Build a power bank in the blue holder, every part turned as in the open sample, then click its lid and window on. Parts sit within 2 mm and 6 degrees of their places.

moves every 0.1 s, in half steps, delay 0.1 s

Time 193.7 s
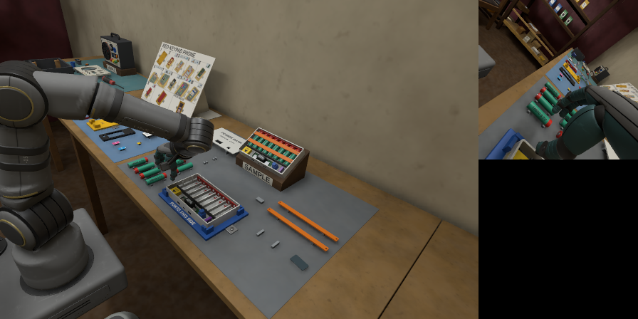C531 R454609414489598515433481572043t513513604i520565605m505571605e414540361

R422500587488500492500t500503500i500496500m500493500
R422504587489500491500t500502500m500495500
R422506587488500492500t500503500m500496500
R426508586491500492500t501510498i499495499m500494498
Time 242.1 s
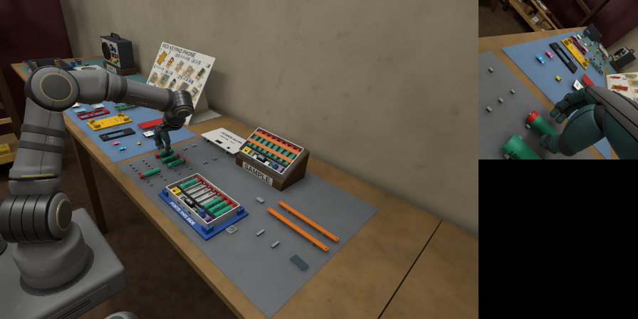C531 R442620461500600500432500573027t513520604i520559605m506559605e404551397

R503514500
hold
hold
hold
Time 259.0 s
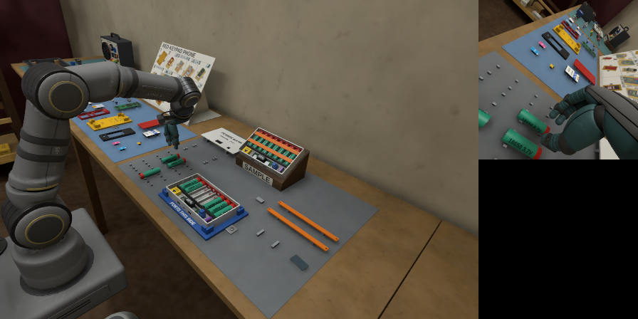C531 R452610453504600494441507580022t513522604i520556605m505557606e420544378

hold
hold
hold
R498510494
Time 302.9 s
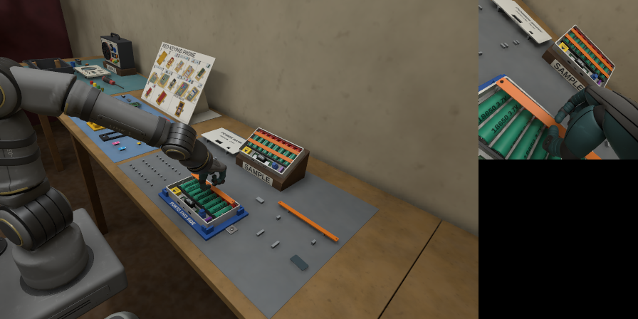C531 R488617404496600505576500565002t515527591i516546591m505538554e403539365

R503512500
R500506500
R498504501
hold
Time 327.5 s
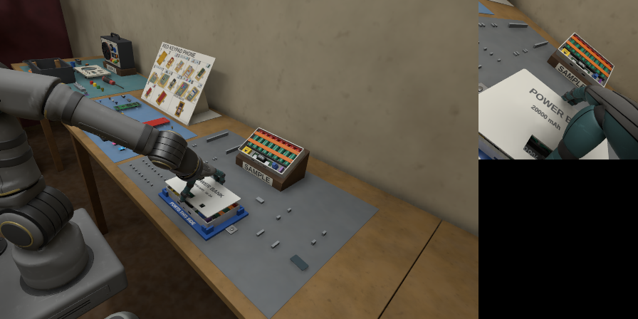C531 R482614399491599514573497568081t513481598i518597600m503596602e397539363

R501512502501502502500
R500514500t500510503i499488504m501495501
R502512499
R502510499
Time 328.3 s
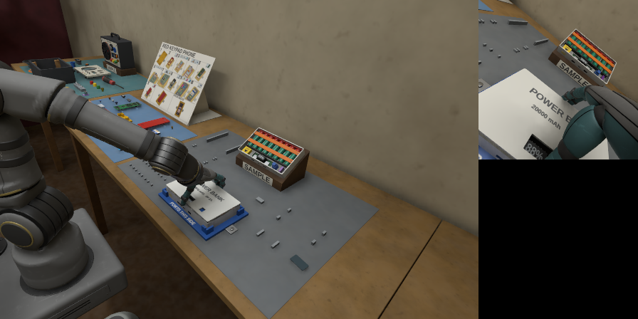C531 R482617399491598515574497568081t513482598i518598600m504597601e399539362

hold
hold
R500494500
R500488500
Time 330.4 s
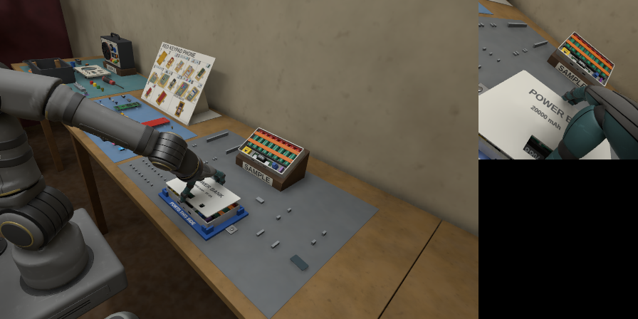C531 R482615400490598514574497568081t513481598i518597600m504596601e398539363

R500512500
R502510499
R503508500
hold
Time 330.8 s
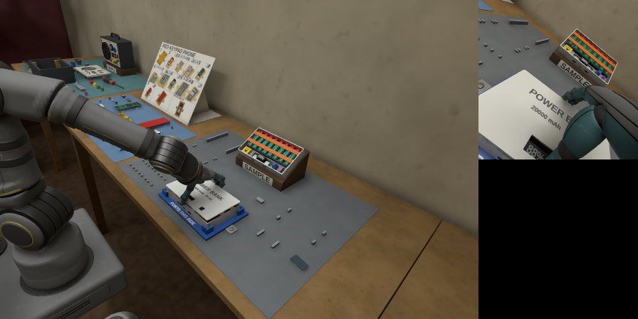C531 R481617400490599514574498568081t513481598i518597600m504597601e399539362

R500504500
hold
hold
hold
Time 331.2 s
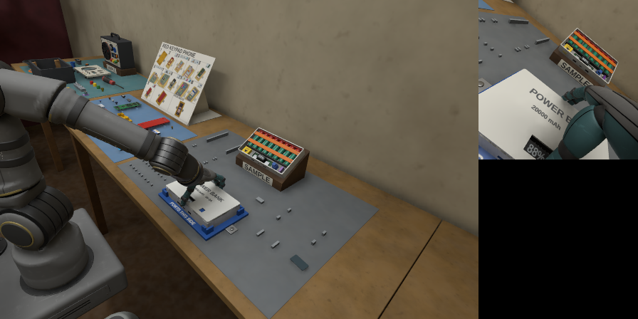C531 R481618400490599514574498568081t513481598i518597600m504597601e399539362

Rt500504502i499494502m500497501
Rt501500500i500500501m500499500
Rt500499499i500501499m500501499
Rt499498499i500501499m500502499
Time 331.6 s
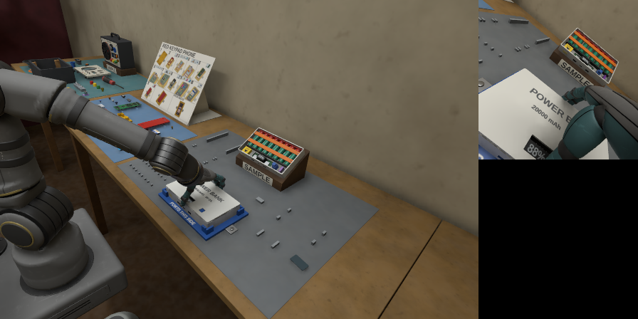C531 R481618400490599514574498568081t513480598i518598599m504598601e399539362

Rt499497498i500500498m500502498
Rt498497498i500504497m500503498
Rt500495496i500506494m500505497
Rt501496497i500505495m500504497
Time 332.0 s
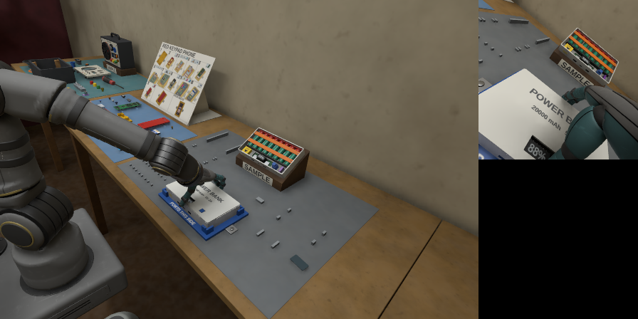C531 R481618400490598514574498568081t512477596i518600598m504600599e399539362

Rt501499499i500502498
hold
R503498500i500499501
R501494502
R501488502
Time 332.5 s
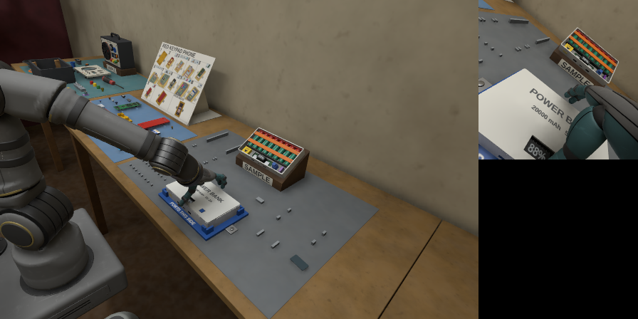C531 R481618400490599514574498568081t512475594i518604595m504604596e399539362

R500482500
R502474499
R502468499
R503470500
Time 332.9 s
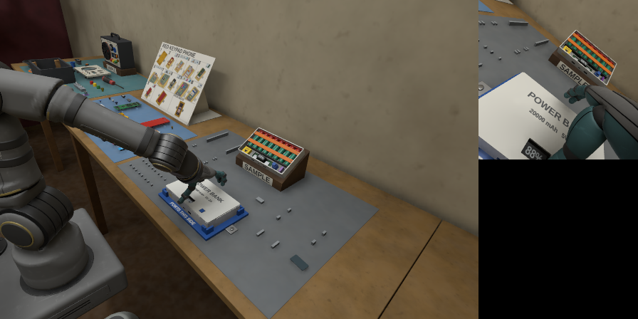C531 R481615400490599514574498568081t512475594i518604595m504604596e398539363

R501482502
hold
hold
hold
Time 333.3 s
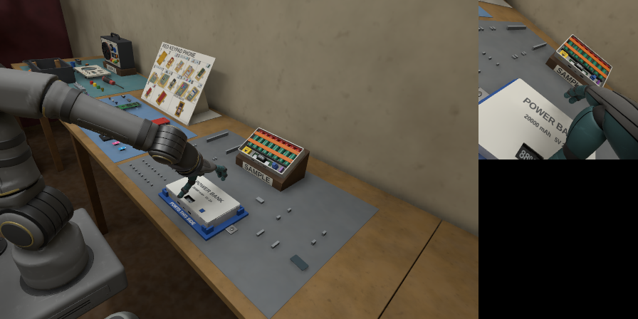C531 R481611400490599514574498568081t512475594i518604595m504604596e396540363

Rt501500500
Rt514509505i500503498m500502500
Rt540532505i502509494m500507499
Rt553559494i503511493m500517495
Rt541579476i504512490m500520491
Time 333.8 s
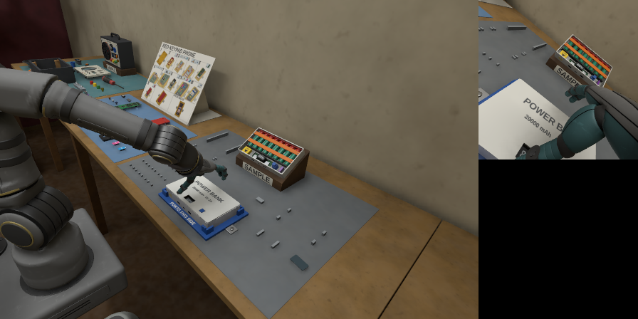C531 R481611400490599514574498568081t538491600i519609592m504609595e396540363

Rt505582465i503509491m500514493
Rt485559470
Rt478532485i500502497m500502499
Rt487509499i497491509m500496505
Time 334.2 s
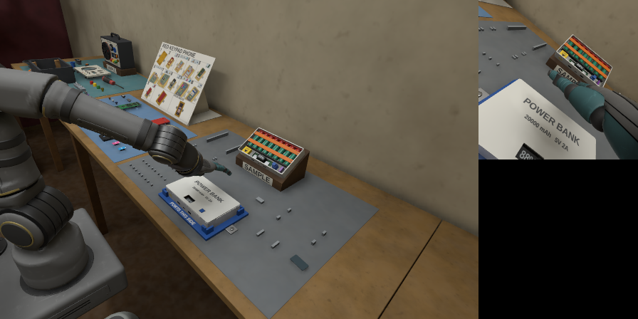C531 R481611400490599514574498568032t561579564i522620582m504627587e396540363

Rt491492508i492467523m499464518
Rt488478512i492441525m500425506
Rt479467507i496431513m501419475
Rt472464497i499452503m502447458
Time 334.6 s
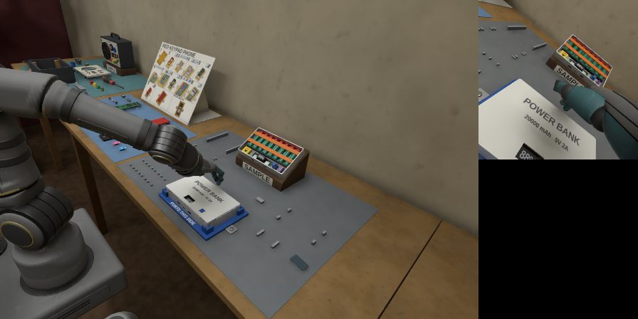C531 R481611400490599514574498568000t544571574i514579607m503571603e396540363

Rt479473494i500478498
hold
Rt494492499i500497499m500499496
Rt497497499i500498499
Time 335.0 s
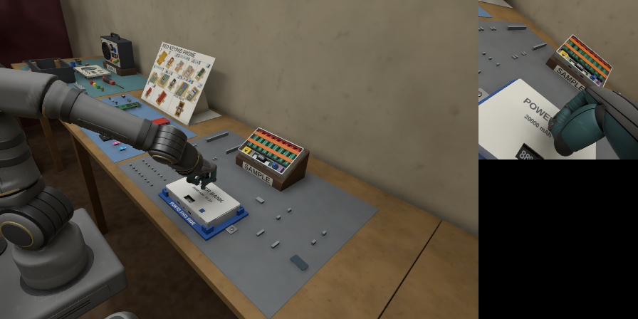C531 R481611400490599514574498568000t521540569i514545606m505537564e396540363

R502498499493498495500t498498499i501496499
R503498500485498489500i501497499
R503500500479498484500t499499499
R503502500479498484500i500499500
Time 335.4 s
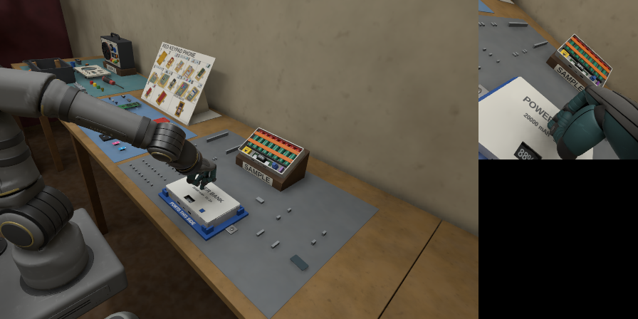C531 R482611399494599509573498568000t518538568i515541605m505537563e395540363

R502512499484498490500i500499500
R500520500
R500526500i500499500
R501524502
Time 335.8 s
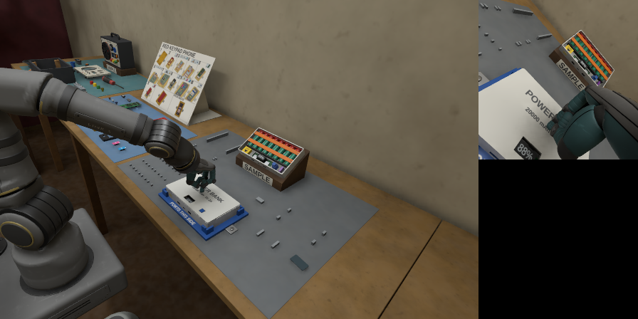C531 R482614399500600500572500569000t518537568i515540604m505537563e393540364

R503518500
R502522499500500500500
R499524498
R499526498i499502501
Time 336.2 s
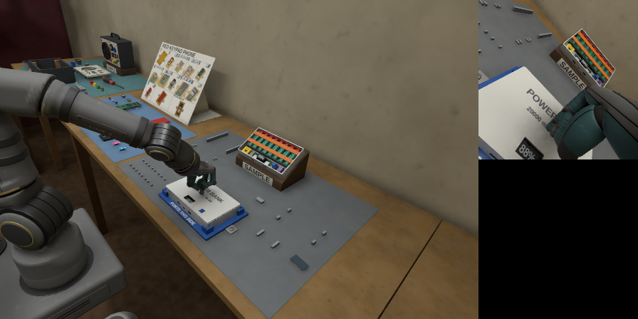C531 R482615399501600501573499569000t518537568i515537604m505537563e394540363

R499526498
R499524498i499503501
R497516497i499505502
R497504497i499506502
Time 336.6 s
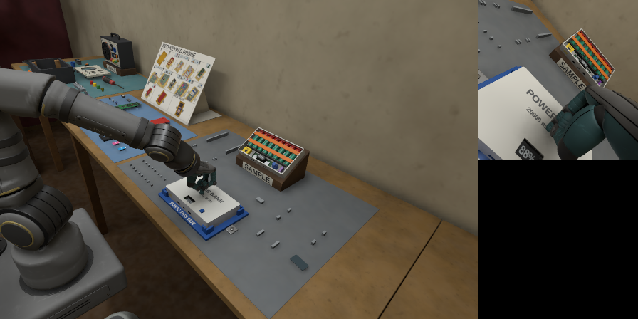C531 R482615400501600501573499569000t518537568i515536603m505537563e395540363

R497492497i499506502
R500478497i499506502
R503464500
R503460500i500501500e485502510
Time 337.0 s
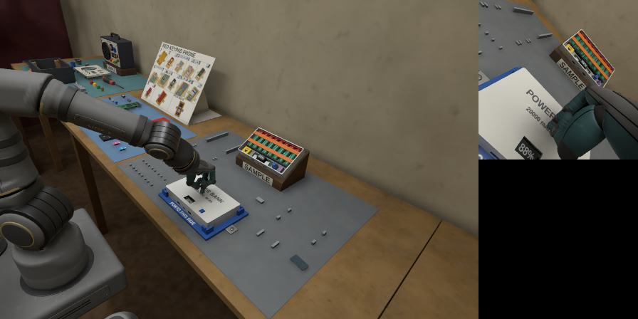C531 R482613399500600500572500569000t518537568i514542605m505537563e393540363

R500474500i500498499
hold
Ri500498499
R503500500i500499500
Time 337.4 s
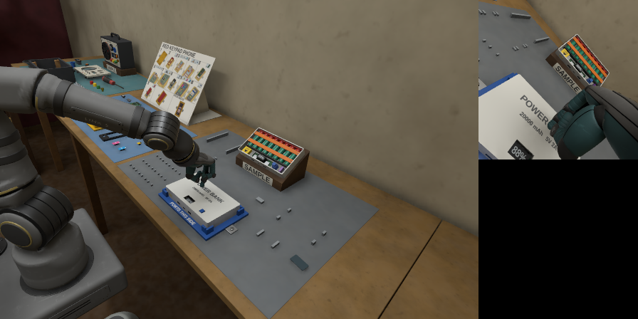C531 R482609399500600500572500569000t518537568i514540604m505537563e391540365

hold
Ri500498500
Rt499501506i499505501
Rt498493525i498522504
Rt496473536i497540502
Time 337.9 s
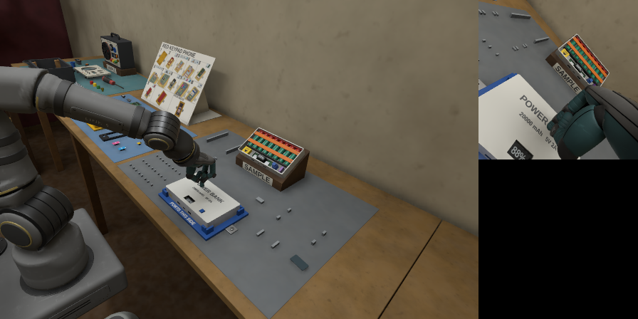C531 R482609399500600500572500569000t518537569i515540604m505537563e391540365

Rt496457529i499544498
Rt497460514
Rt499474501i501516496
hold
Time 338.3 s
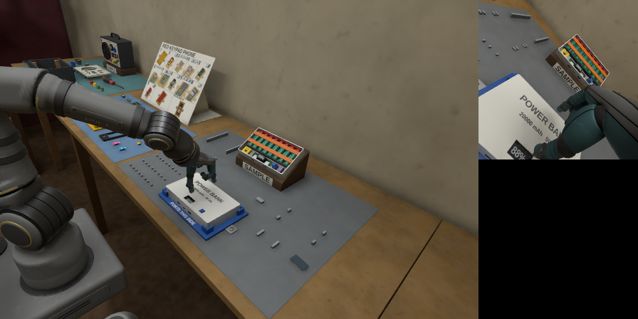C531 R482609399500600500572500569052t513496605i513584605m505537563e391540365

hold
Rt500498499
R503502497t500506501i500496501
R517506489500502500500t500510498i500491495
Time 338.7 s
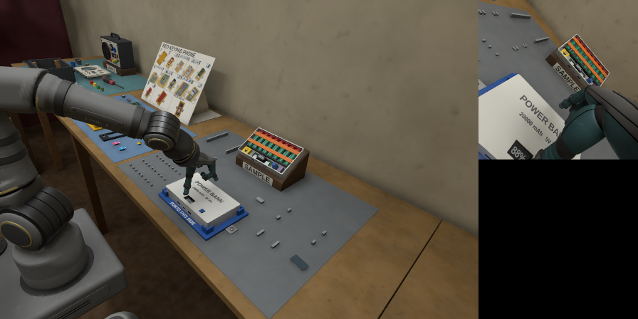C531 R482609399500600500572500569058t513490603i513586605m505537563e391540365

R533512474t500513493i500489490
R558516457500504500500t500513487i500492488
R577516443500504500500t500511488i500492489
R591514431500504500500t500511492i501490494
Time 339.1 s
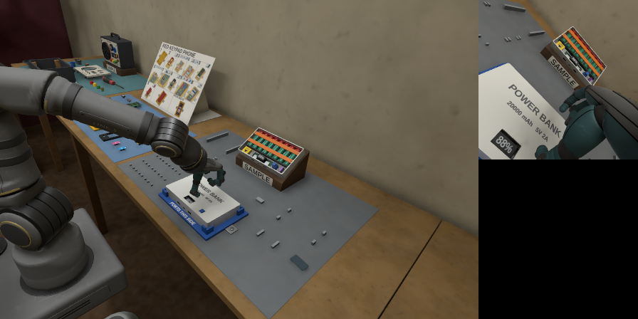C531 R488611394500600500573500568035t514506596i513572596m505537563e396540364

R599512425500504500500t500507498i500497499
R600510421500506500500t500510498i501490497m500500498
R603510421499506498500t500501500i500497500m501500500
R602510422499506498500t500502500i500497499
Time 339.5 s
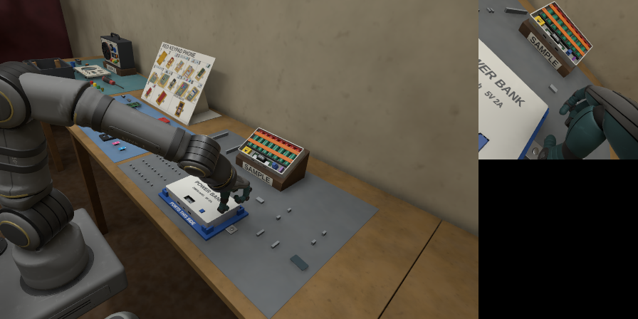C531 R506613381499600501575500566020t513517590i514562591m505537562e412540359

R602512422499506498500t501510497i502489496m500500499
R602512422500506500500t500499500i500500501m499500500
R602512422500506500500t500501500i500498500
R599514425499506498500t500495501i499506502m500500501
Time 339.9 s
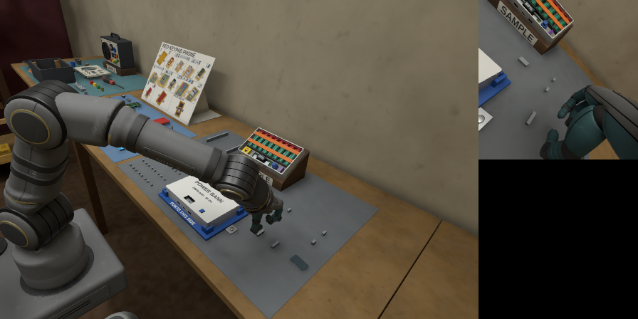C531 R526615365499600500578501563015t514519590i514558591m505536562e433547352

R591516428499506498500
R574520442
R556520458
R533514477500502497500
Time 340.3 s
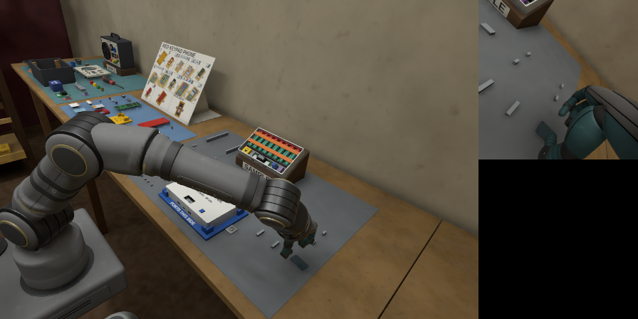C531 R540618354499600500579501561019t514517590i514561592m505537563e445557348

hold
hold
hold
hold
hold
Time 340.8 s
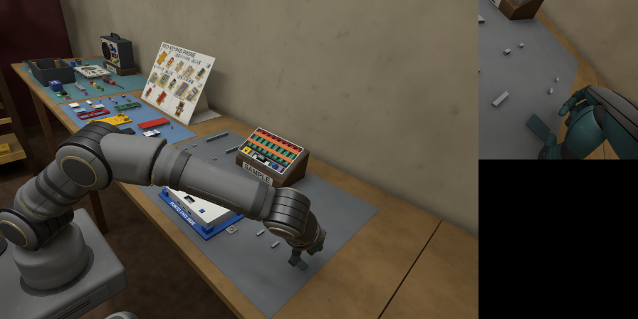C531 R542619353500600500580500560019t514517590i514561592m505537563e447559347

hold
R498498501
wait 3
R498510504
R496520508
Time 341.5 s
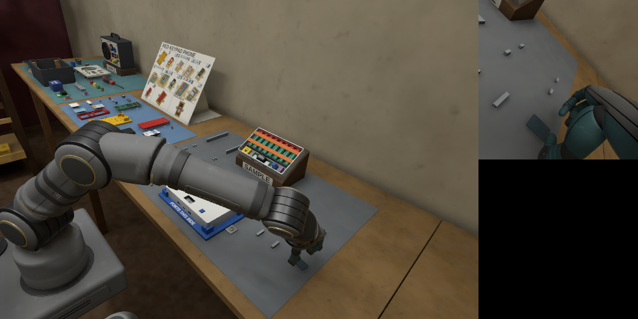C531 R542619353500600500580500560019t514517590i514561592m505537563e447558347

R495528510
R495530507
R498526504
R498524501
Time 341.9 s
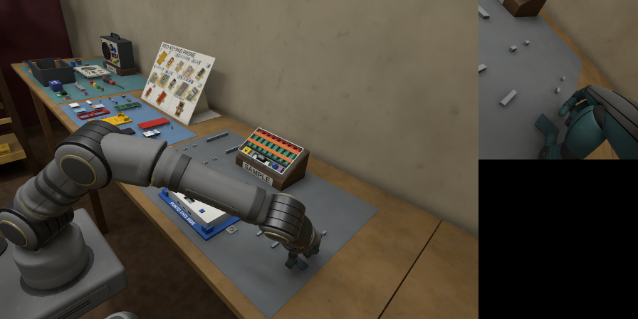C531 R541624354500600500580500560019t514517590i514561592m505537563e447558347

R500516500
R500512500
hold
hold
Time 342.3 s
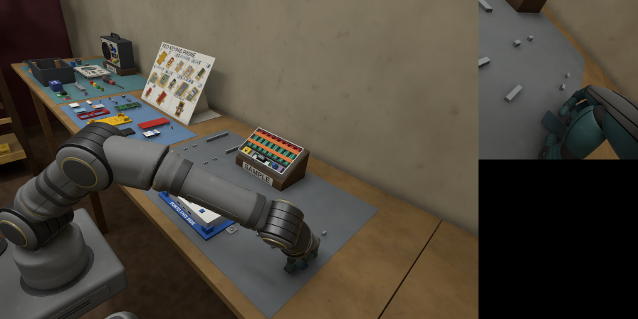C531 R541627354500600500580500560019t514517590i514561592m505537563e447559347

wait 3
R500502500
hold
hold
Rt500505500i500495500
hold
hold
Ri501495500
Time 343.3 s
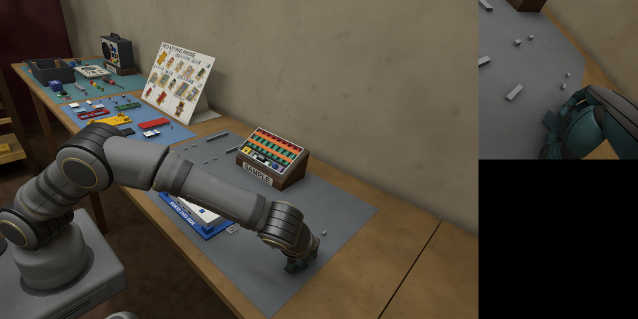C531 R541627354500600500580500560014t514521590i514558591m505537563e447559347

Rt501501500
Rt501502500i501495500
Rt500503500i500496500
Rt500502500i499500500
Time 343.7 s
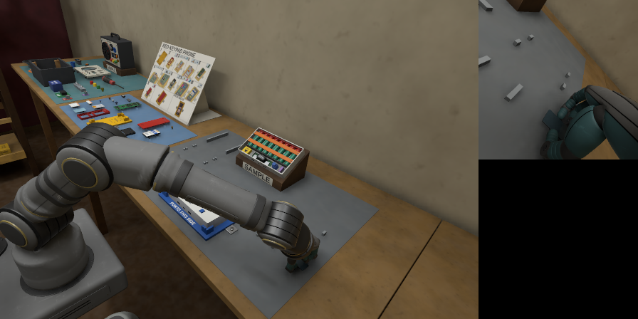C531 R541627354500600500580500560010t515523590i515554591m505537563e447559347

Rt500500499i500499499m500500499
Rt500502499i500497499m500500497
hold
Rt500503499i500496499m500500497
Ri501496499m500500497
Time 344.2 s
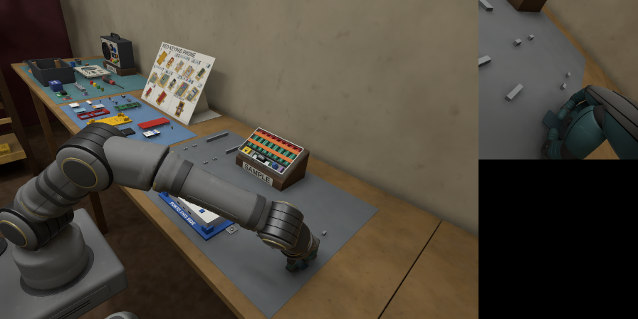C531 R541627354500600500580500560009t514524590i515553591m505537560e447559347

hold
R500500500m500500497
R500498500t500503499
R498494501
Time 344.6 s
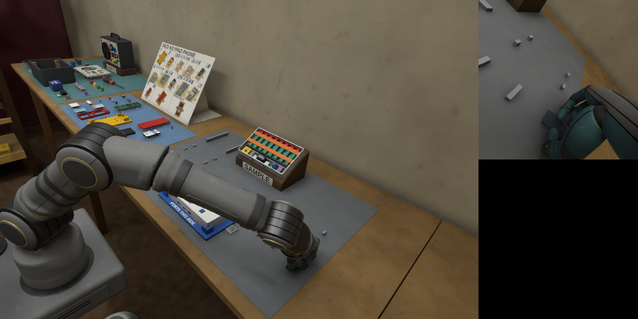C531 R541627354500600500580500560008t514524590i515553591m505537557e447559347

R500488500m500501498
R501480502
R501474502
R491472508500498500500
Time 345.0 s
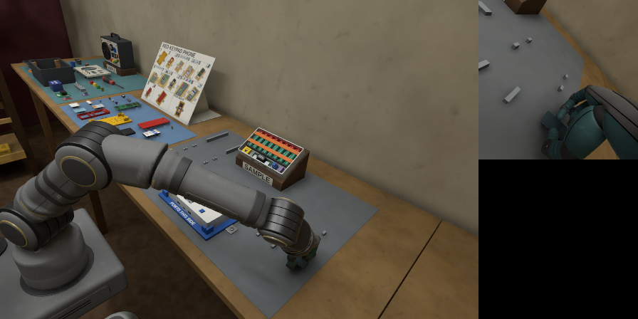C531 R541624354500600500580500560009t514524590i515553592m505538554e447558347

R473470518
R449470533500496500500
R424472546
R407476557500496500500
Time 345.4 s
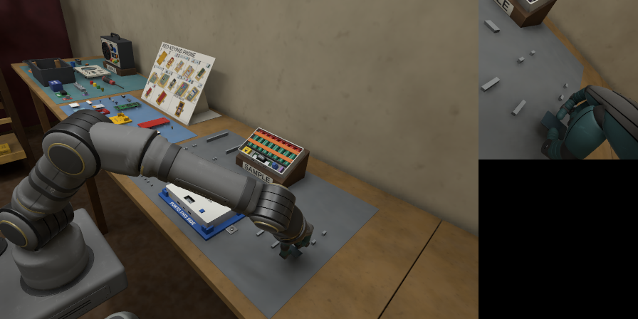C531 R535619358500600500579500562009t514524590i515553592m505538554e442554349

R397480564501496502500
R392484565500494503500
R392486565500494503500
R392488567498494501500
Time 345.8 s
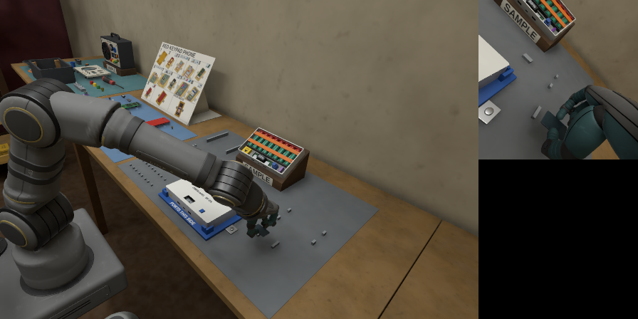C531 R514616370500600500577500564009t514524590i515553592m505538554e423543355

R392488567500494500500
R391492569
R391494566501494502500
R394496563
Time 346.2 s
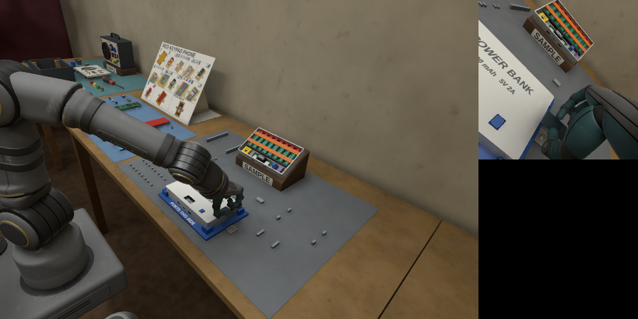C531 R497614380501600500575500566009t514524590i515553592m505538554e409540360

R397500564500494503500e401508531
R409506556
R427514546500496503500
R452514530
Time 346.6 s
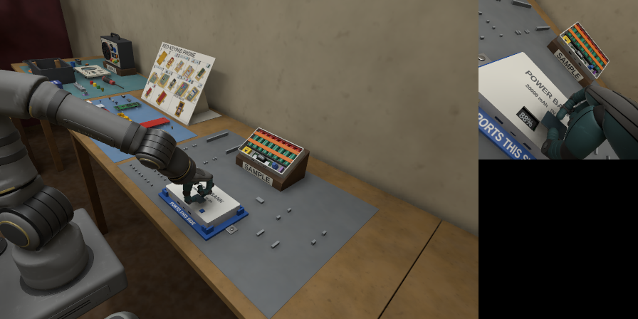C531 R478615392500600499573500568009t514524590i515553592m505538554e388541366

R476508515501498502500
hold
R501500502
hold
hold
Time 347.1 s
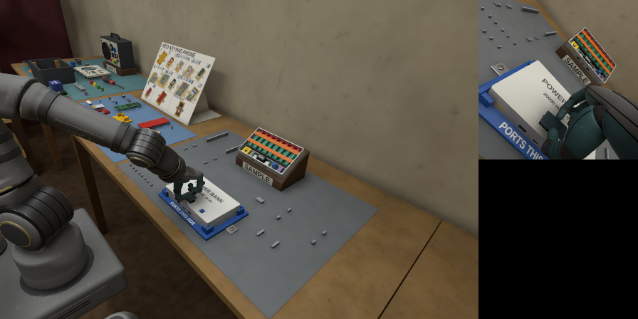C531 R475616394500600500573500569009t514524590i515553592m505538554e385542366

hold
hold
R503500500
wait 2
R503500500504502507500
R500500500507502512500
R502504499507502512500
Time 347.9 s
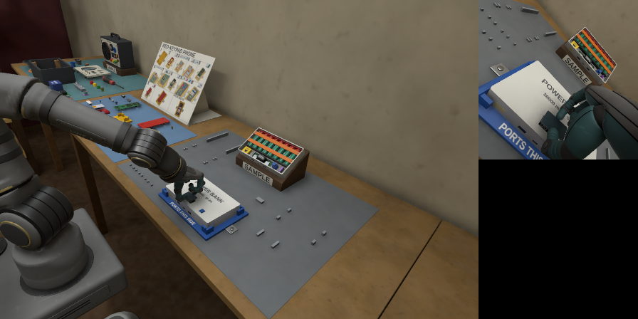C531 R475616394496600502573501568009t514524590i515553592m505538554e387541366

R500508500
R501510502
R501508502
hold
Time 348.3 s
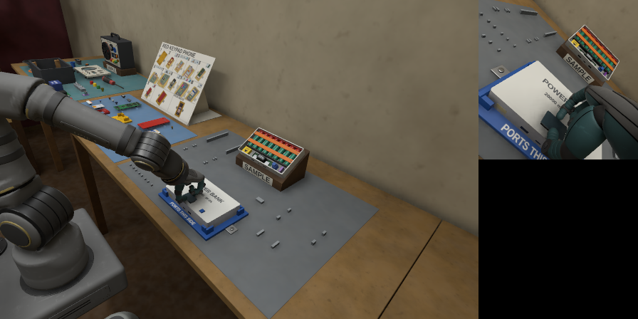C531 R475617394494600504573502568009t514524590i515553592m505538554e388541365

R502504499
hold
hold
hold
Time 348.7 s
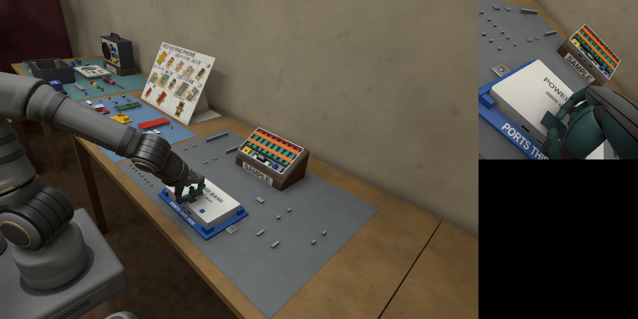C531 R475618394494600504573502568009t514524590i515553591m505538554e389541365

Rt500501499i500498499
Rt500499500i500499500
Ri500501500
Rt500498500i500502500
Rt500497500i500503500
Rt499496500i499505500m500500501
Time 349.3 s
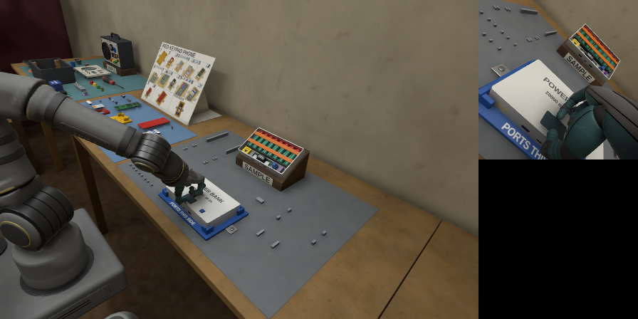C531 R475618394494600504573502568012t514522590i515555592m505538554e389541365

R501500502t499498500m500499504
Rt500499500m500499506
R501498502m500499506
R500494500
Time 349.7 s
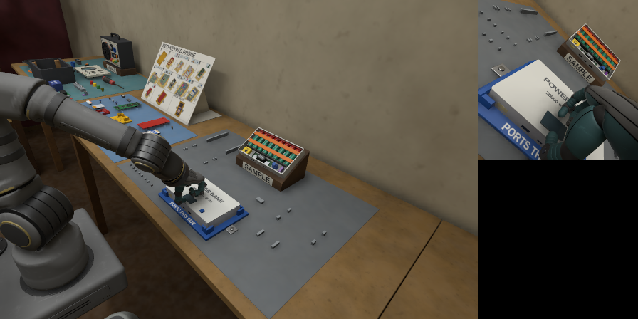C531 R475618394494600504573502568015t514520590i514558592m505537559e389541365

R500488500m500500502
R502482499m500500501
R503474500
R503468500m500500501
